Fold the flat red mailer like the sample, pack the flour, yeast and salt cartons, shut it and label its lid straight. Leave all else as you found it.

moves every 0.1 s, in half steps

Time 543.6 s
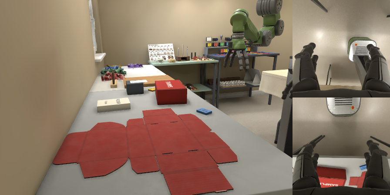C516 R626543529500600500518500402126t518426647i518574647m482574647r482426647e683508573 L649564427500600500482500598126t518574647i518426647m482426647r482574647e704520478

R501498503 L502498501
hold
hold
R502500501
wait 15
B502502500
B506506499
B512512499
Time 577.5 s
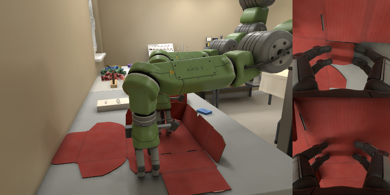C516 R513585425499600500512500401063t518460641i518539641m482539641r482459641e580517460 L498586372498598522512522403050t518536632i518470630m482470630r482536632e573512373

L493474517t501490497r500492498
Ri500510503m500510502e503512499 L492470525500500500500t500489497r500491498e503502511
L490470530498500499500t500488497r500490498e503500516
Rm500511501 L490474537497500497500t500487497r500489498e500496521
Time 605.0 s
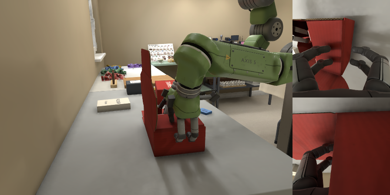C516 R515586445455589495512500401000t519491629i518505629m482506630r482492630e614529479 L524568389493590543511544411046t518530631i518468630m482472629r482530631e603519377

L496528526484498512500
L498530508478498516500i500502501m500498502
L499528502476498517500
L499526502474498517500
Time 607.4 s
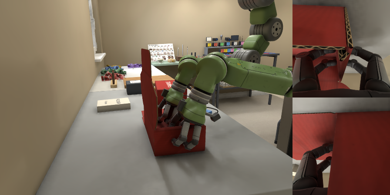C516 R515586445455589494512500401000t519491629i518505629m482506630r482492630e614529479 L522580386458590494514500401016t518513625i518481627m482483627r482510628e624532384

Lm500512494
L500498500
L500496500
hold
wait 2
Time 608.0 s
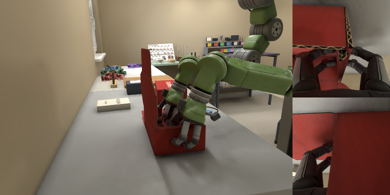C516 R515586445455589494512500401000t519491629i518505629m482506630r482492630e614529479 L522580386458590494514500401016t518513625i518481628m482483628r482510628e624532384

R500500500500500500500 L500500500500500500500
hold
hold
hold
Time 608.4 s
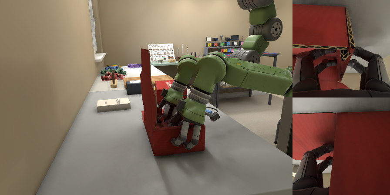C516 R515586445456590494512499401000t519491629i518505629m482506630r482492630e614529479 L521580386458590494514500401015t518513625i518482628m482483627r482510629e624532384

hold
R502502501
R505510504501500503500 L504498499500504500500
R506518506501498504500
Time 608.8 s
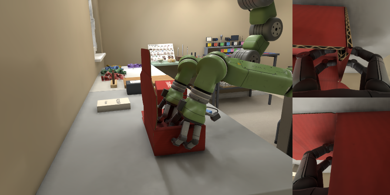C516 R515586445455589494512500401000t519491629i518505629m482506630r482492630e614529479 L522580386458590494514500401015t518513625i518481628m482483628r482510628e625532384

R508520507 L504498499499504497500
hold
hold
L500498500500502500500i500509495
hold
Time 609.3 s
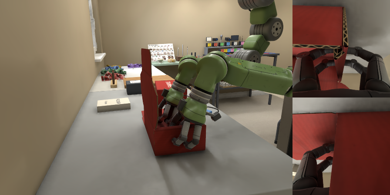C516 R515586445455589494513499401000t519491629i518505629m482506630r482492630e615530479 L522579386458591495513500401016t518513625i518481628m482483628r482509628e625531384

R500500500500500500500 L500500500500500500500
hold
R499500502
hold
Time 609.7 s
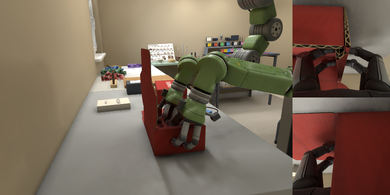C516 R515586445456590494513499401000t519491629i518505629m482506630r482492630e614530479 L522580386458591494514500401015t518513625i518482628m482483628r482509628e625532384

L504498501
hold
R502502501
R505510504 L502498501
R509518505501500504500
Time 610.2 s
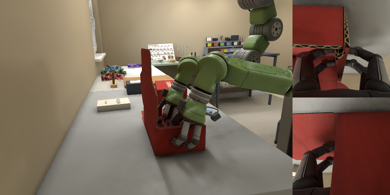C516 R515586445455589494513499401000t519491629i518505629m482506630r482492630e614530479 L522580386458591494514500401015t518513625i518482628m482483628r482509628e625531384

L502498501500504500500
L502498501
R507520504
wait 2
L502492501
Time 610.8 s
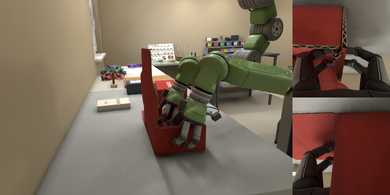C516 R516586445455589494513500401000t519491629i518505629m482506630r482492630e615530479 L522579386458591495513500401015t518513625i518482628m482483628r482509628e625531384

L502488501
L500490500
L500494500r500485490
hold
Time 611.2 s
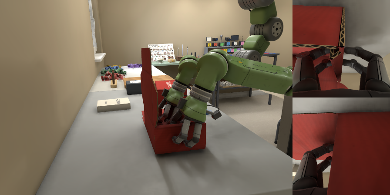C516 R516586445455589493513499401000t519491629i518505629m482506630r482492630e615530479 L522578386458591495512500401015t518513625i518482628m482483628r482509628e625531384

hold
hold
hold
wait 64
L499504502
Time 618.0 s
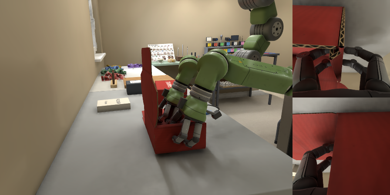C516 R516586445455589493513499401000t519491629i518506629m482506630r482492630e615530479 L522578386458591495512500401015t518513625i518482628m482483628r482509628e625531384

L499510502
L499512502
L501514503
L501512503
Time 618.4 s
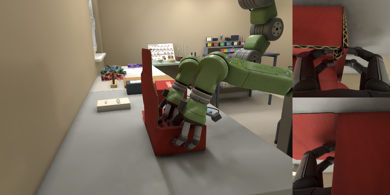C516 R516586445455589494513500401000t519491629i518505629m482506630r482492630e615530479 L522580386458591495513500401015t518513625i518482627m482484628r482509628e625532384

Li500508496
L501504504
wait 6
L501500503m500510494
L499498502t500502502i500505498m500506496r500491494
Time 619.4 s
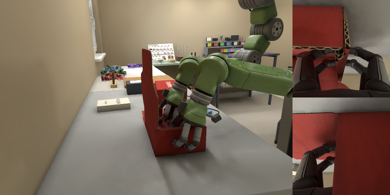C516 R516586445455589495513500401000t519491629i518505629m482506630r482492630e615530479 L522581386458591495513501401014t518513625i518483627m482484628r482509628e625532384

L499498502498502499500t500505504i500500501m500500501r500503500
Lt500500505i500497503m500497503r500503503
L500502500t500497504
L500506500t500495502i500498502r500502502
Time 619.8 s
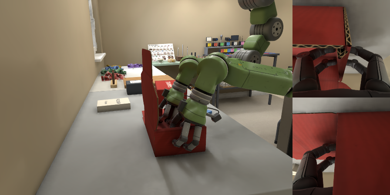C516 R516586445455589495513500401000t519491629i518505629m482506630r482492630e615530479 L522580386458591495512500401018t518514630i518480630m482482630r482512630e625532384

L500508500t500495500
L500508500t500496500
L500508500t500501500r500499500
Lt500497497i500509496m500509496r500491495
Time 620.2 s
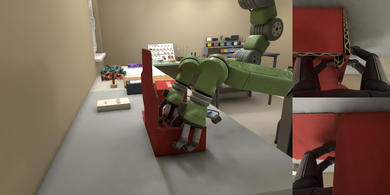C516 R516586445455589495513500401000t519491629i518505629m482506630r482492630e615530479 L522582386458591495512500401016t518510631i518479631m482481630r482513631e625532384

L499506502t500492493i500517491m500517491r500484490
Lt500488491i500521488m500521488r500480487
L499500502t500490493i500517491m500517490r500483489
Lt500491495i500513493m500515491r500484491
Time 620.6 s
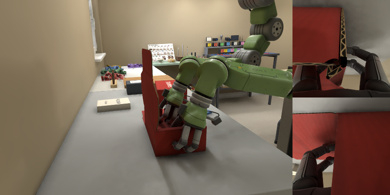C516 R516586445455589495513500401000t519491629i518505629m482506630r482492630e615530479 L522583385458591495512500401005t518508627i518487628m482487628r482508627e625532384

hold
hold
hold
L497498501499500510500t500493496i500511493m500514491r500486492
L494502500498500518500t500495497i500510495m500512493r500488494
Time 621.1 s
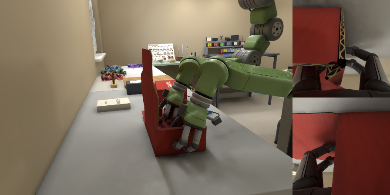C516 R516586445455589494513500401000t519491629i518505629m482506630r482492630e615530479 L522583385456590494512500401005t518507628i518486628m482487629r482507628e626532384

L496510501498500514500t500496498i500508495m500511493r500490494
L498520499t500497499i500507496m500510493r500491494
L498530499i500506498m500510494r500492495
L500536500t500498500i500505499m500509495r500492496
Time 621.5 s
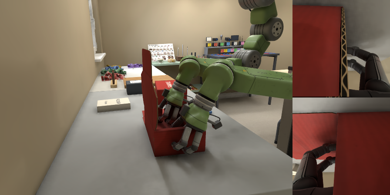C516 R516586446455589495512500401000t519491629i518505629m482506630r482492630e615530479 L521583385450586494512500401005t518507627i518486627m482486628r482508627e629533384

L500542500t500497499i500506498m500508496
L500548500
L503548499m500508497r500492497
hold
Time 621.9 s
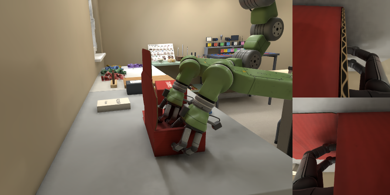C516 R516586446454589495512500401000t519491629i518505629m482506630r482492630e614530479 L521584385450587494512500401005t518508627i518486627m482486627r482508627e628533384

Lr500493497
hold
hold
L501550498
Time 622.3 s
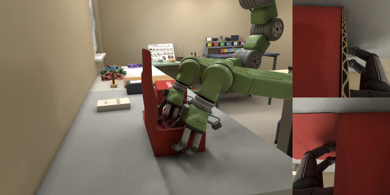C516 R516586446454589495512500401000t519491629i518505629m482506630r482492630e614530479 L521584385451587494512500401005t518508627i518486627m482486627r482508627e628533384

L501552498
L503552499
hold
hold
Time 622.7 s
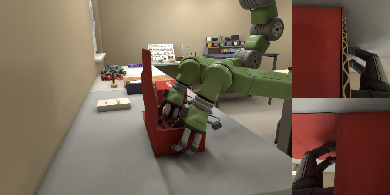C516 R516586446454589495512500401000t519491629i518505629m482506630r482492630e614530479 L521584385451587494512500401005t518508627i518487627m482486627r482508627e627533384

L501530498
L501510498t500498499i500503499m500506498r500494497
L501496498i500502500m500505499r500495498
L500486500t500499500m500504499r500496498
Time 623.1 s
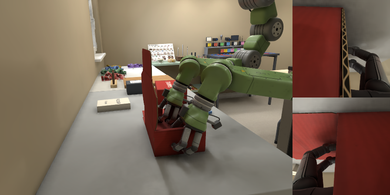C516 R516586446455589495512500401000t519491629i518505629m482506630r482492630e615530479 L521584385452588494512500401006t518508628i518486627m482486628r482508628e628533384

L500486500i500502500
L500494500m500504498r500497498
L498508499t500499499i500502499
L498520499m500503498
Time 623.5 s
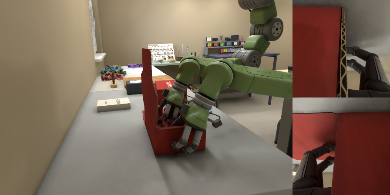C516 R516586446455589494512500401000t519491629i518505629m482506630r482492630e615530479 L522583385451587493512499401006t518508629i518486628m482486628r482508628e629533384

L498526499i500501499
L500530500m500503499r500498499
L502538501i500501500
L503544499
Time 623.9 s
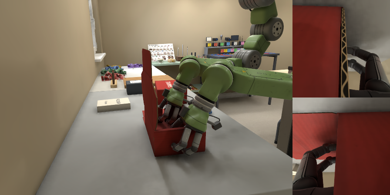C516 R516586446454589495512500401000t519491629i518505629m482506630r482492630e615530479 L521584385451587494512500401006t518508628i518486627m482486628r482508628e628533384

L503546499
hold
hold
hold
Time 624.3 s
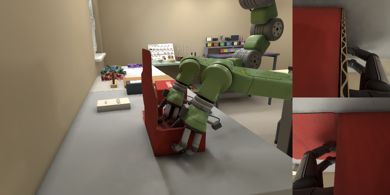C516 R516586446454589495512500401000t519491629i518505629m482506630r482492630e614530479 L521584385452588495512500401006t518508628i518486627m482486628r482508628e627533384

L501546498
L501550498i500501500m500502500
hold
hold
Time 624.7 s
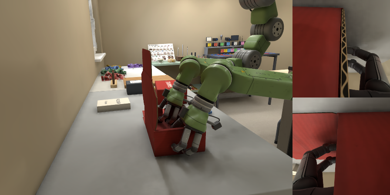C516 R516586446454589495512500401000t519491629i518505629m482506630r482492630e614530479 L521585385452588495512500401006t518508628i518485628m482486628r482508628e627533384

L501528498i500503500m500504499r500496499
L501506498t500495497i500508496m500510495r500491495
L498494499t500493496i500511494m500512493r500488493
L498484499
